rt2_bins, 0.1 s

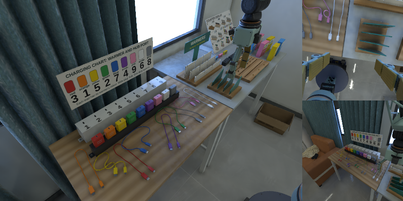R 644 -200 216, -7 -2 -100, 3 -100 2, 136. Camera 370 715 744, 55 -51 -66, -69 -72 -2

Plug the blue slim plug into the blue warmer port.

0 132 146 124 127 132 130 116
